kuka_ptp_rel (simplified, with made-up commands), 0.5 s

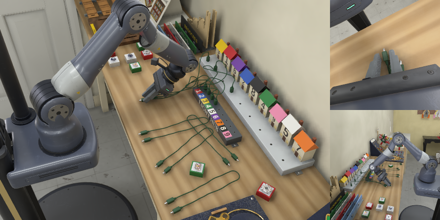R joints -12 58 77 15 89 15, 403 133 870, -71 12 -70, 17 99 -1, 22. Torso joints 511. Base. Camera 117 -913 1848, 24 68 -70, 94 -33 0

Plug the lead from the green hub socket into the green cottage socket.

PTP_REL {A1 0.00, A2 -0.27, A3 0.02, A4 0.03, A5 0.43, A6 0.09}
GRIP(0.0)
